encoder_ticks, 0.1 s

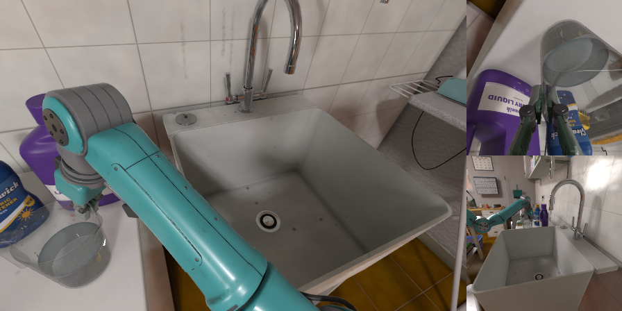R joints 0 37 80 12 -96 -11, 1051 53 855, 34 20 -92, -27 96 11, 5. Camera 705 86 1222, 41 -62 -67, -80 -60 6
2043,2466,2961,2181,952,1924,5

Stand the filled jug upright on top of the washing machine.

2045,2465,2959,2186,952,1924,0
